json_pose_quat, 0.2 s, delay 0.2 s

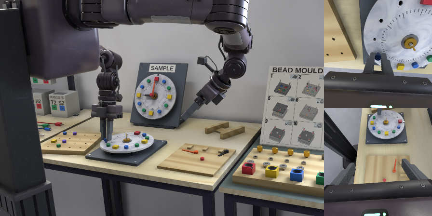R 411 -189 189, -28 64 -72, 92 40 0, 110. L 291 143 62, -21 -7 -97, 32 -95 0, 14. Base. Camera -530 -1083 571, 65 71 -27, 73 -68 -7
{"right": {"position": [0.411, -0.189, 0.189], "rotation": [0.315, -0.510, -0.774, -0.206], "gripper": 0.110}, "left": {"position": [0.291, 0.143, 0.062], "rotation": [0.019, 0.980, 0.164, -0.112], "gripper": 0.014}, "base": [0.000, 0.000, 0.000]}

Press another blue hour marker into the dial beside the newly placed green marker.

{"right": {"position": [0.410, -0.189, 0.189]}, "left": {"position": [0.293, 0.143, 0.058], "rotation": [0.011, 0.983, 0.164, -0.083], "gripper": 0.000}}
